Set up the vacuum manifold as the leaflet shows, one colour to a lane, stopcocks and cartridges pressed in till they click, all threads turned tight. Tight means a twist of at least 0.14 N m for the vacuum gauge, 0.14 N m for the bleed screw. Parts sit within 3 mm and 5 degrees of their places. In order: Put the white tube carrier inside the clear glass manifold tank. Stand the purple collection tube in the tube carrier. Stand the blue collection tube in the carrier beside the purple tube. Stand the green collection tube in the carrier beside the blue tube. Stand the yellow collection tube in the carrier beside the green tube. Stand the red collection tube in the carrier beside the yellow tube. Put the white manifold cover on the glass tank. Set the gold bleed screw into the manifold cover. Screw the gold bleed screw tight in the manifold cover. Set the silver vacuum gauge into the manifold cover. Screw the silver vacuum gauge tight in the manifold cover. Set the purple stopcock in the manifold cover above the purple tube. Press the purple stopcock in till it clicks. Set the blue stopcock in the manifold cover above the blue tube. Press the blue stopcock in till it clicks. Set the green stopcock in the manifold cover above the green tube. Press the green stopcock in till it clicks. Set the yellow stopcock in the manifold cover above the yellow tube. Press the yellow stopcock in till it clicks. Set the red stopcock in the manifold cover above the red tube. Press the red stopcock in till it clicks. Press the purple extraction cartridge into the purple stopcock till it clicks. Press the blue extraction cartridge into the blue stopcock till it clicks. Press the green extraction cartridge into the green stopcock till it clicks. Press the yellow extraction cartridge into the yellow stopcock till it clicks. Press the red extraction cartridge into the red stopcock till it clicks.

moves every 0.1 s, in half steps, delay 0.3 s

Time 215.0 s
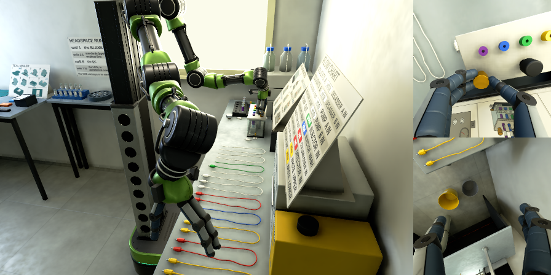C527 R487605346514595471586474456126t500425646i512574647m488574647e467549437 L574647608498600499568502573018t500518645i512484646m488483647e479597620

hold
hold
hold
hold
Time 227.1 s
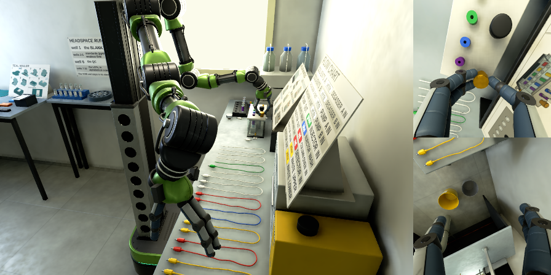C527 R487605346514595471586474456126t500425646i512574647m488574647e467549437 L575647608500600500600500503018t500518645i512483646m488482646e472599623

Lt500490497i500507498m500508498
Lt500501500i500501500m500501500
L496496502t500502500i500499500m500499500
L496498502500494500500t500503500i500497500m500497500
L497498503501460502500t500503500i500496500m500496500
L497498503501422502500
L499498503500390500500
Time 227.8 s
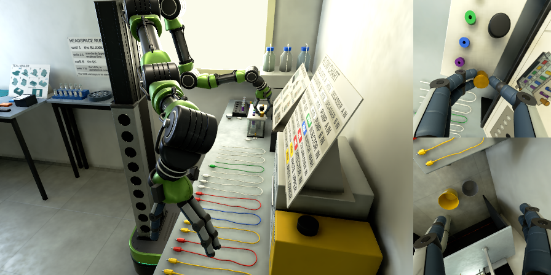C527 R487605346514595471586474456126t500425646i512574647m488574647e467549437 L575647608500600500600500503022t500521645i512482647m488481647e472599623

L499498503500376500500i500498500
L500498504501370497500
L500498504502368499500t500501500m500499500
L500498504502368499500i500499500
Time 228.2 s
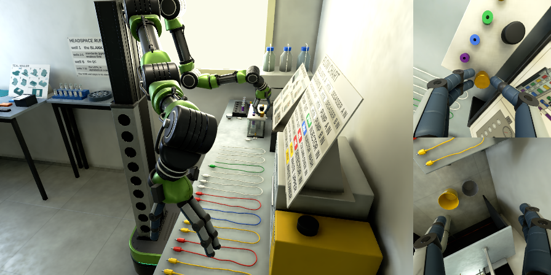C527 R487605346514595471586474456126t500425646i512574647m488574647e467549437 L574647608499600500591501542028t500523645i512479647m488478647e476598621

L499496503502374499500i500499500
L499496503502408499500
hold
hold
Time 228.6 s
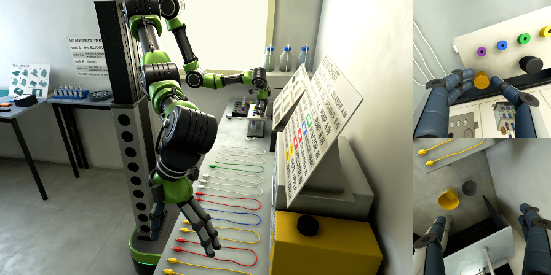C527 R487605346514595471586474456126t500425646i512574647m488574647e467549437 L574647608500600499541501591030t500524645i512477647m488477647e486595617

hold
hold
hold
L499502503t500495500i500505500m500506500
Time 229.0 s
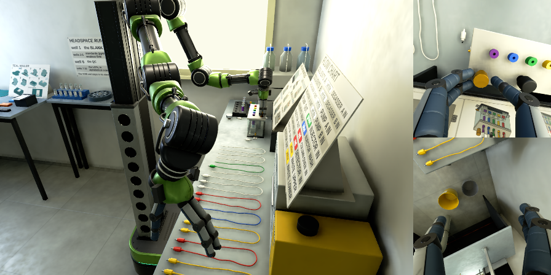C527 R487605346514595471586474456126t500425646i512574647m488574647e467549437 L574647608500600500511500599030t500524646i512477647m488477647e489594616

hold
Lt500495500i500505500
Lt500495500i500505500m500501500
L497500503t500499500i500501500m500502500
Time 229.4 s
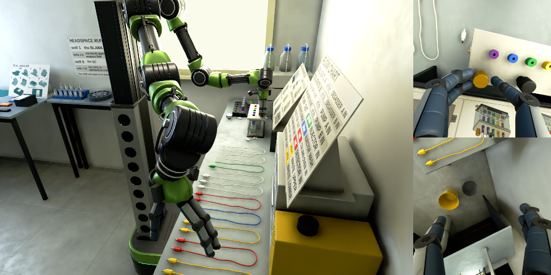C527 R487605346514595471586474456126t500425646i512574647m488574647e467549437 L574647608500600500511500599026t500522646i512478647m488479647e489593616

L497500503500506500500t500493497i500506498m500507497
L499500503500540500500t500486494i500511496m500513495
L499500503500578500500
L499500503500610500500i500511496m500512496
L498500501499624498500t500486495i500512496m500513496
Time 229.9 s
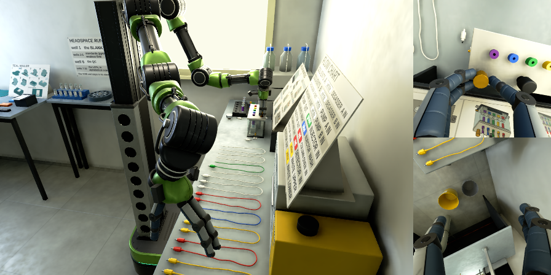C527 R487605346514595471586474456126t500425646i512574647m488574647e467549437 L574647608500600500512500599020t500519645i512482647m488481647e489594616

L498500501499628498500t500484493i500513495m500514495
L498500501499630498500t500482493i500514495m500515495
L498500501499632498500
L498498501499624498500
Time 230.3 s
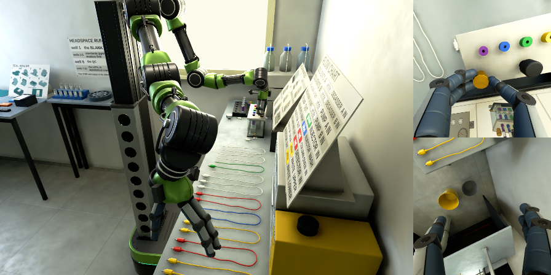C527 R487605346514595471586474456126t500425646i512574647m488574647e467549437 L575647608499600500557501582018t500518645i512482646m488482646e482596619

L498498501499592498500
hold
L497498503
L497498503499506498500
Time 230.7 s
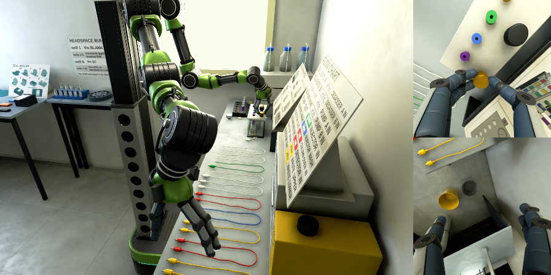C527 R487605346514595471586474456126t500425646i512574647m488574647e467549437 L575647608499600500597501525018t500518645i512483646m488483646e474599622

hold
hold
hold
Lt500491497i500507498m500508498
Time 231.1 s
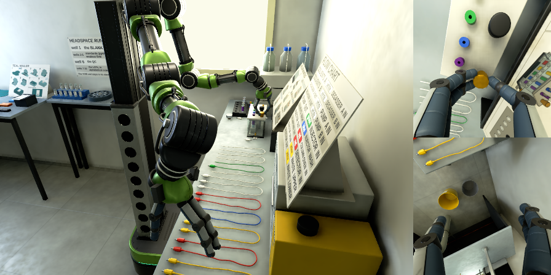C527 R487605346514595471586474456126t500425646i512574647m488574647e467549437 L575647608500600500600500503018t500518645i512483646m488482646e472599623

Lt500499500i500501500m500501500
Lt500501500i500498500m500499500
L497498503500494500500t500503500i500497500m500497500
L497498503500460500500t500503500i500496500m500496500
L497498503498422501500t500503500
L497498503500390500500m500497500
L499498503500376500500
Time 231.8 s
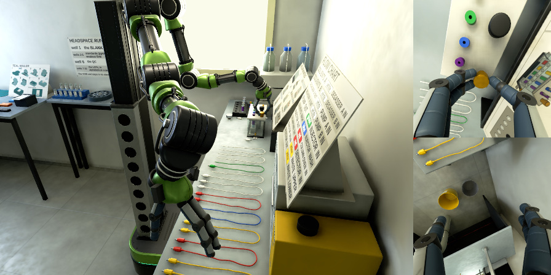C527 R487605346514595471586474456126t500425646i512574647m488574647e467549437 L575647608500600500600500505023t500521645i512481647m488480647e472599623

L499498503502370499500i500499500
L501496502502368499500t500501500i500499500
L500496504502368499500
L500496504502374499500i500499500
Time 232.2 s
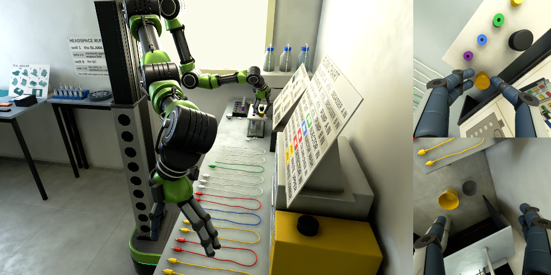C527 R487605346514595471586474456126t500425646i512574647m488574647e467549437 L574647608499600499582501557029t500523645i512478647m488477647e478598620

L500498504502408499500
L499498503
hold
hold
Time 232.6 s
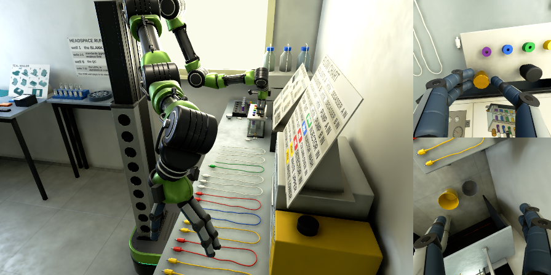C527 R487605346514595471586474456126t500425646i512574647m488574647e467549437 L574647609500600499525501597030t500524646i512477647m488477647e488594617

hold
hold
Lt500495500i500506500m500506500
hold
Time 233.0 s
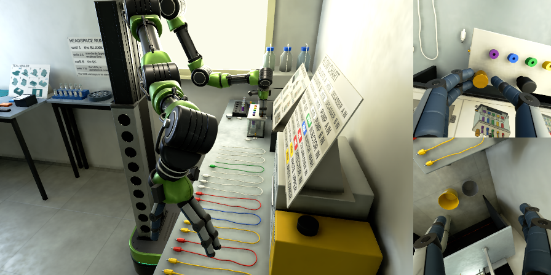C527 R487605346514595471586474456126t500425646i512574647m488574647e467549437 L574647609500600500510500599030t500524646i512477647m488477647e489593616

L498500501t500495500m500506500
Lt500495500i500506500m500501500
Lt500497499i500503499m500504499
L497500503500506500500t500489496i500508497m500509497
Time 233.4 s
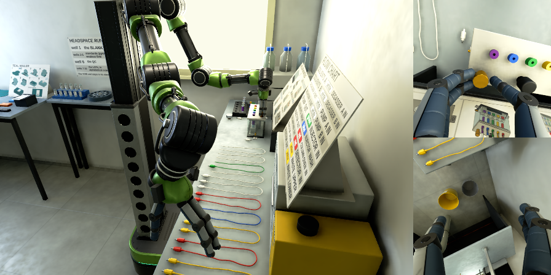C527 R487605346514595471586474456126t500425646i512574647m488574647e467549437 L574647609500600500510500599024t500521646i512480647m488480647e489593616

L499500503500538500500t500483492i500513494m500515494
L499500503500578500500t500484493i500513495m500514495
L499500503500610500500t500484493i500513495m500514495
L498498501499626498500
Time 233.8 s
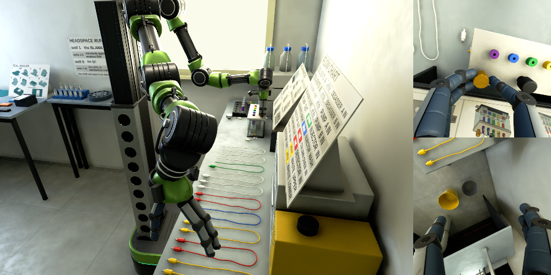C527 R487605346514595471586474456126t500425646i512574647m488574647e467549437 L574647608500600500515500599019t500518645i512483647m488482647e489594616

L498498501499630498500t500483493i500514495m500515495
L498500501499630498500t500482492m500516494
L498500501499630498500i500514495
L498498501499624498500
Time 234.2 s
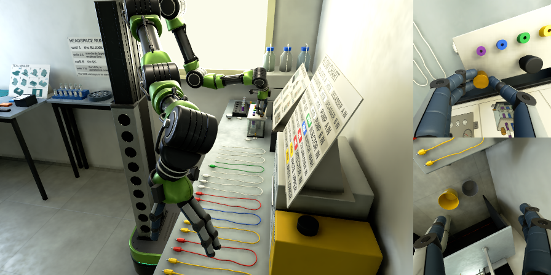C527 R487605346514595471586474456126t500425646i512574647m488574647e467549437 L574647608499600500570501571018t500518645i512483646m488483646e479597620

L498498501498592496500
hold
hold
hold
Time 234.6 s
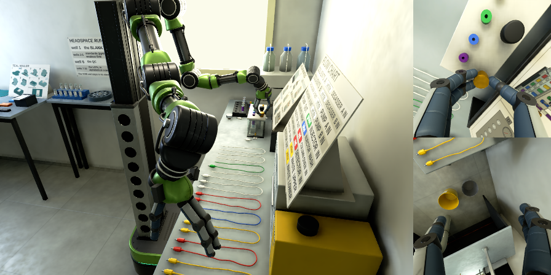C527 R487605346514595471586474456126t500425646i512574647m488574647e467549437 L575647608499600500599501512018t500518645i512484646m488483646e473599623

hold
L499498503500500500500
Lt500490497i500507498m500508498
Lt500501500i500501500m500501500
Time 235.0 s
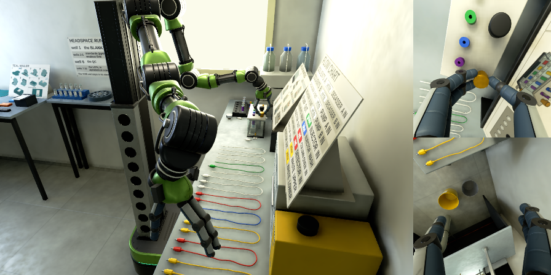C527 R487605346514595471586474456126t500425646i512574647m488574647e467549437 L575647608500600500600500503018t500518645i512483646m488483646e472599623

L497496503t500502500i500499500m500499500
Lt500503500i500497500m500497500
L497498503500480500500t500503500i500496500m500496500
L497500503500442500500
L496500502500406500500
L497498503500382500500i500498500m500498500
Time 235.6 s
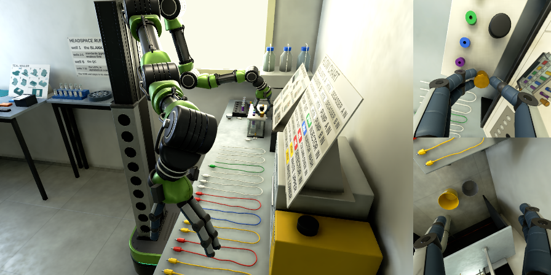C527 R487605346514595471586474456126t500425646i512574647m488574647e467549437 L575647608500600500600500503023t500522645i512481647m488480647e472599623

L499498503502372499500t500501500i500498500
L502498504502370499500
L500498504502370499500
L499496503502370499500
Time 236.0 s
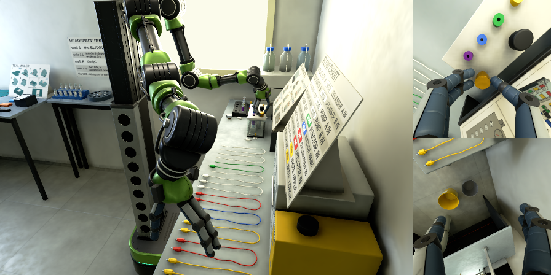C527 R487605346514595471586474456126t500425646i512574647m488574647e467549437 L574647608499600499582501557029t500524645i512478647m488477647e477598621

L497496503502390499500
L499496503502428499500
hold
hold
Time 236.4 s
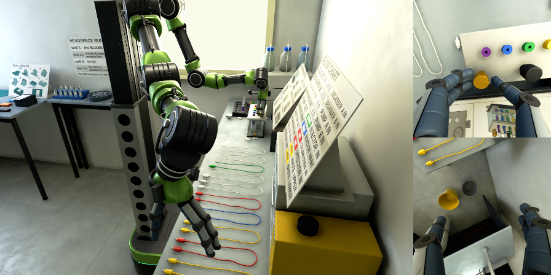C527 R487605346514595471586474456126t500425646i512574647m488574647e467549437 L574647608500600499533501594030t500524645i512477647m488477647e484596618

hold
hold
L497502503t500497501i500505500m500505500
Lt500496501m500506500
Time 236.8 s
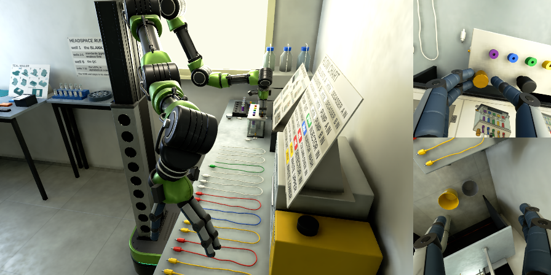C527 R487605346514595471586474456126t500425646i512574647m488574647e467549437 L574647608500600500511500599030t500524645i512477647m488477647e489594616

Lt500496500i500505500
Lt500494500i500506500m500501500
Lt500494500i500506500
L499500503500508500500t500497499i500503499m500505499
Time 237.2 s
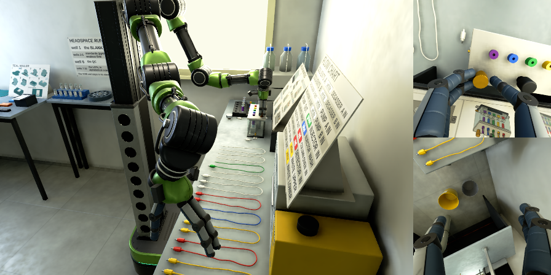C527 R487605346514595471586474456126t500425646i512574647m488574647e467549437 L574647608500600500511500599024t500522646i512480647m488480647e489594616

L499502503498540501500t500491496i500507497m500511497
L498502501498578501500t500487494i500511495m500514495
L499500503500608500500
L499500503499624498500t500485494i500512496m500513495
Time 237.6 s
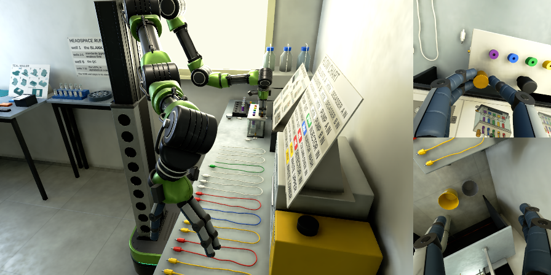C527 R487605346514595471586474456126t500425646i512574647m488574647e467549437 L574647608500600500516500599020t500519646i512482647m488481647e488594616

L498500501499628498500t500483493i500513495m500514495
L498500501499630498500t500482492i500514495m500516494
L498500501499630498500t500481492i500514495
L498498501498624496500
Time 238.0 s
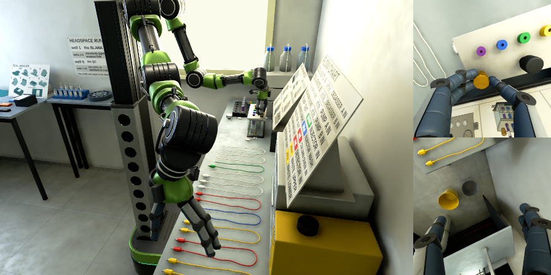C527 R487605346514595471586474456126t500425646i512574647m488574647e467549437 L574647608499600499571501571018t500519645i512484646m488482647e479597620

L498498501498590496500
L499498503498552496500
hold
hold
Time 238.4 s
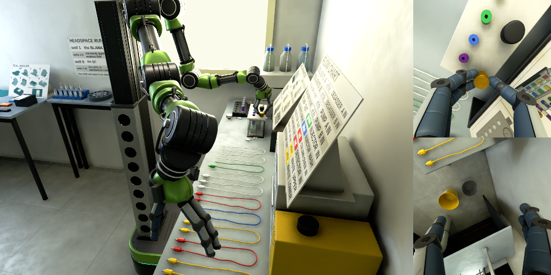C527 R487605346514595471586474456126t500425646i512574647m488574647e467549437 L575647608499600500599501512018t500518645i512484646m488483647e473599623

Lt500486495i500510497m500512496
hold
Lt500493498i500505499m500506499
Lt500499500i500501500m500501500
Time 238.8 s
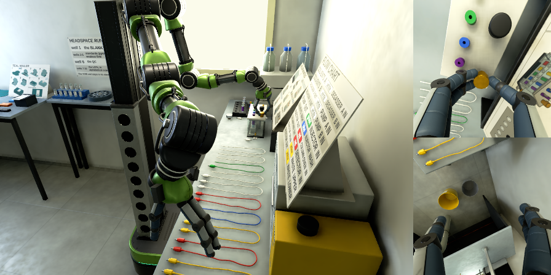C527 R487605346514595471586474456126t500425646i512574647m488574647e467549437 L575647608500600499600500503019t500519645i512483647m488482647e472599624

L498496501t500501500i500499500m500499500
Lt500502499i500498499m500498499
L496498502500480500500t500503499i500496499m500496499
L497498503500442500500t500503500
L497500503500406500500t500503500i500497500m500497500
L499498503500384500500
L499498503502374499500t500501500i500498500
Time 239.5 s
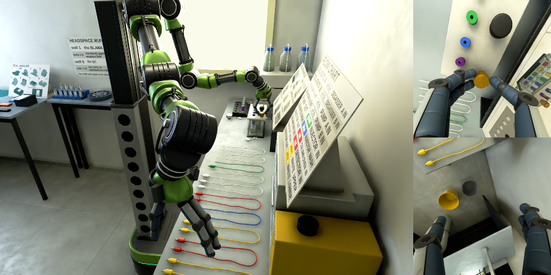C527 R487605346514595471586474456126t500425646i512574647m488574647e467549437 L574647608500600499599501512026t500523645i512480646m488479646e472599623

L500498504502372499500m500499500
L500498504502370499500i500498500
L500498504502372499500
L499496503502392499500
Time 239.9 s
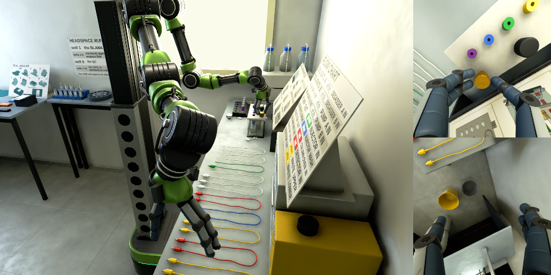C527 R487605346514595471586474456126t500425646i512574647m488574647e467549437 L574647608499600499571501570029t500524645i512478646m488477647e479597620

L499496503502430499500
hold
L497498503
hold
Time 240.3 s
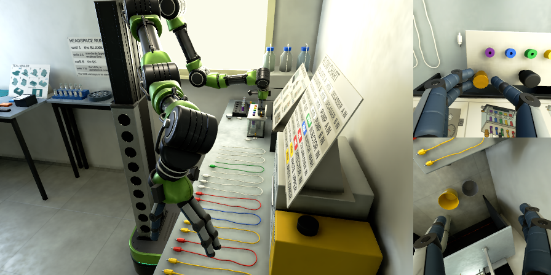C527 R487605346514595471586474456126t500425646i512574647m488574647e467549437 L574647609500600500518500598030t500524645i512477646m488477647e488594617

hold
L498502501t500497500i500503500m500504500
L498504501499500503500t500496500i500504500m500505500
hold
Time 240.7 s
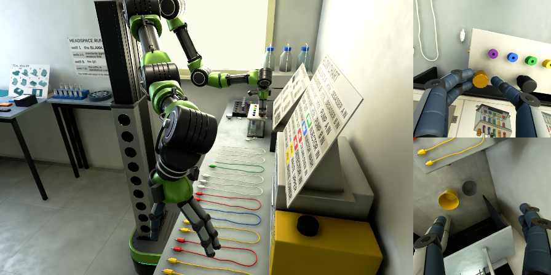C527 R487605346514595471586474456126t500425646i512574647m488574647e467549437 L574647609500600500513500599030t500524645i512477646m488477647e489594616

Lt500496500i500504500m500505500
Lt500496500i500504500m500501500
L497498503499506498500t500501501m500499500
L499500503499538498500t500501500i500499500m500501499
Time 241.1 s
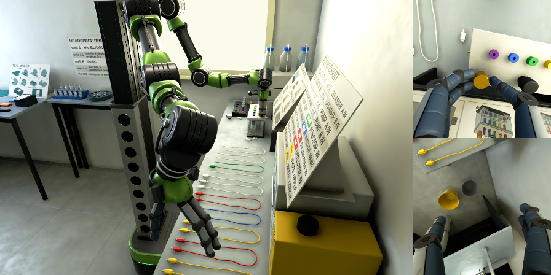C527 R487605346514595471586474456126t500425646i512574647m488574647e467549437 L574648608499600500513500599023t500521645i512480646m488481647e489594616

L499500503499576498500t500491497i500506498m500509497
L499500503500608500500t500482492i500513495m500515495
L499498503500622500500t500484494i500512496m500513496
L498498501499628498500t500483492i500513495m500514495
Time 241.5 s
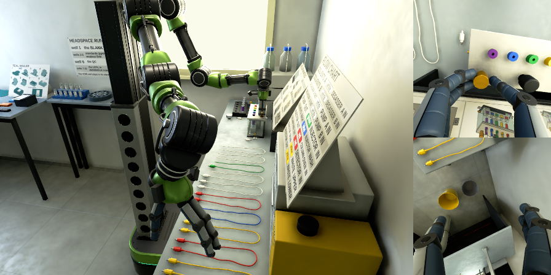C527 R487605346514595471586474456126t500425646i512574647m488574647e467549437 L574648608500600499522501597023t500521646i512481647m488480647e488594617

L498498501499628498500t500481491i500514494m500516494
L498498501498628496500t500478490i500516494m500518493
L498498501498622496500t500476489i500517493m500520492
L498496501498590496500m500519492
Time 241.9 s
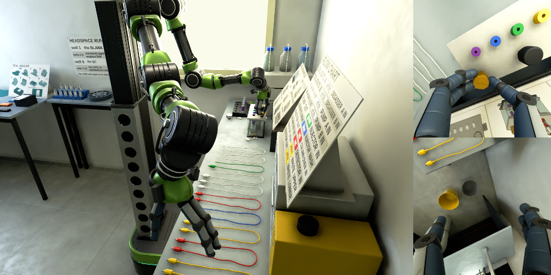C527 R487605346514595471586474456126t500425646i512574647m488574647e467549437 L575648608498600499582502557018t500518644i512483646m488483646e477598621

hold
hold
L499498503499506498500
hold
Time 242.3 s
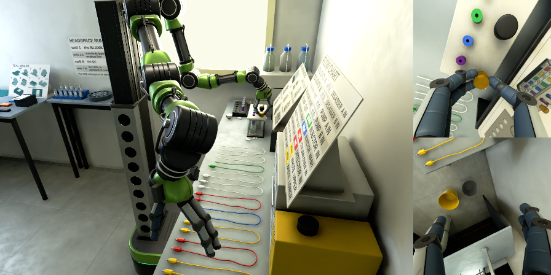C527 R487605346514595471586474456126t500425646i512574647m488574647e467549437 L575648608499600500600501506017t500518644i512484645m488483646e472599623

hold
hold
L497496503t500488495i500509497m500510497
Lt500499500i500501500m500501500
Lt500501500i500499500m500499500
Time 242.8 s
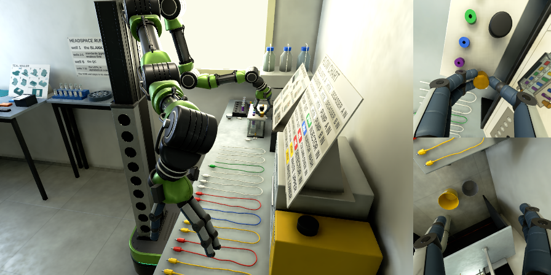C527 R487605346514595471586474456126t500425646i512574647m488574647e467549437 L575648608500600500600500503019t500519644i512483646m488483646e472599623

L496496502500494500500t500502500i500497500m500497500
L497496503500464500500t500502500i500497500m500497500
L497498503500430500500
L497498503500402500500
L499498503500394500500t500501500
L501498502502418499500t500500499
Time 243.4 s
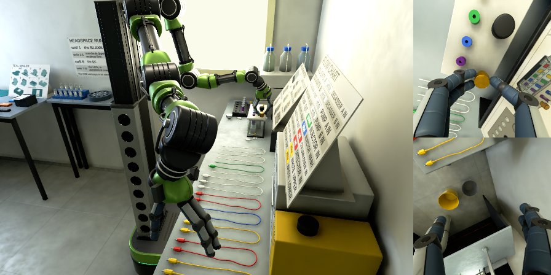C527 R487605346514595471586474456126t500425646i512574647m488574647e467549437 L574647608500600499598501518025t500522645i512480646m488480646e473599623

Lt500500499
Li500498500m500498500
Lt500501501
Li500497500m500498500
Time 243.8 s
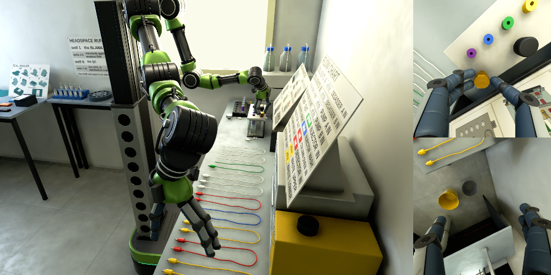C527 R487605346514595471586474456126t500425646i512574647m488574647e467549437 L574647608500600500579500561026t500522644i512480646m488479646e477598621

Lt500502501
Lt500496500i500504500m500505500
L496500502t500496500i500504500m500505500
hold
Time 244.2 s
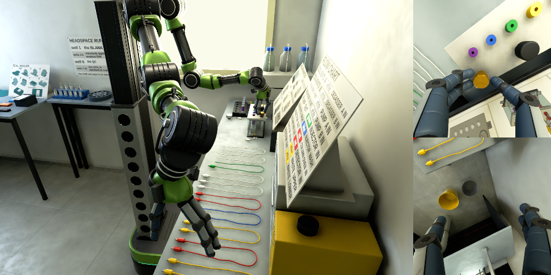C527 R487605346514595471586474456126t500425646i512574647m488574647e467549437 L574647608500600500578500563029t500524645i512477646m488477646e477598620

Lt500496500i500504500m500505500
Lt500501500m500499500
Li500504501m500499500
L499500503500520500500t500499500i500499501m500501500
L499500503500554500500t500488496i500506498m500509497
L499500503498586501500t500480493i500512495m500516495
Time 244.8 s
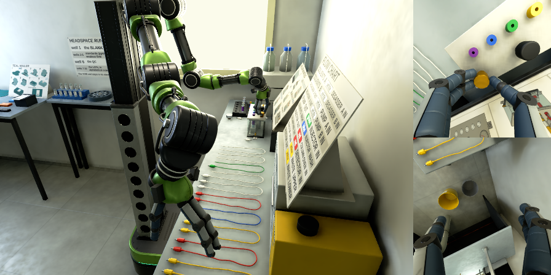C527 R487605346514595471586474456126t500425646i512574647m488574647e467549437 L574647608500600500578500563022t500521646i512482646m488481647e477598620

L498500501497606499500t500483493i500511495m500513495
L498498501499596498500t500482493i500512495m500515495
L498498501498564496500t500480491i500513495m500517494
Lt500478490i500515494m500519493
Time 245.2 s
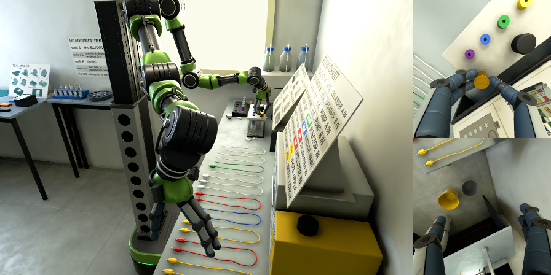C527 R487605346514595471586474456126t500425646i512574647m488574647e467549437 L574648608499600500593501538018t500519645i512484646m488483646e474599622

Lt500475488i500517493m500520492
hold
hold
L496498502500500500500t500481492i500513495m500516494
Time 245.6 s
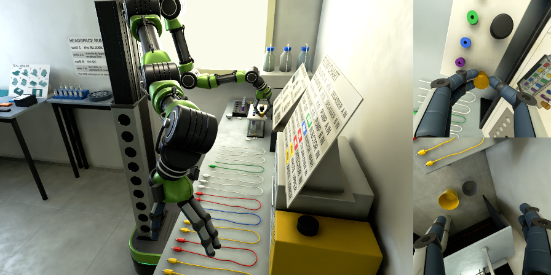C527 R487605346514595471586474456126t500425646i512574647m488574647e467549437 L575648608500600500600500504018t500519645i512485646m488483646e472599624

L496496502t500494498i500504499m500506499
Lt500501500i500499500m500499500
L498496501500494500500t500502500i500498500m500498500
L498498501500464500500t500503500i500497500m500497500
L497498503500428500500i500496500m500496500
L497498503500398500500t500502500
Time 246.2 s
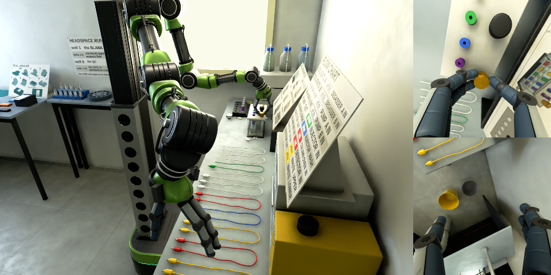C527 R487605346514595471586474456126t500425646i512574647m488574647e467549437 L574647608500600500600500503021t500521645i512484646m488482647e472599624

L498498505502390499500
L502498504502416499500
Li500498500m500499500
Li500498500
